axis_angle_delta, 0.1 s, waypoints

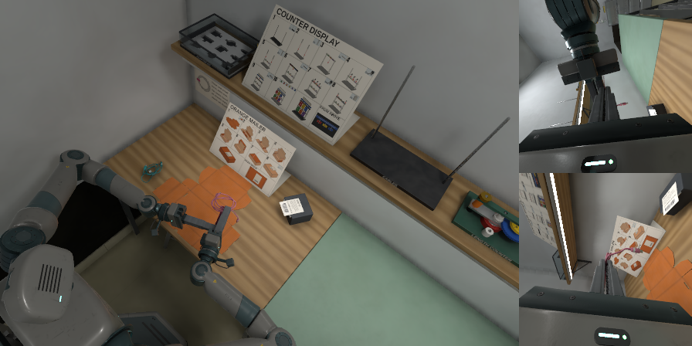R 631 -49 1144, 92 38 -2, -2 -1 -100, 5. L 548 -53 1125, 38 -92 -1, 9 5 -100, 2. Base. Camera 148 -442 2308, 49 29 -82, 63 -77 11

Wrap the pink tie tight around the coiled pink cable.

right position: 0.3 0.0 -0.2; rotation: 0.26 -0.87 -0.42 1.0; gripper: 0.0
left position: -0.2 -0.2 0.3; rotation: -0.46 -0.71 -0.54 1.3; gripper: 0.0
base: 0.0 0.0 0.0
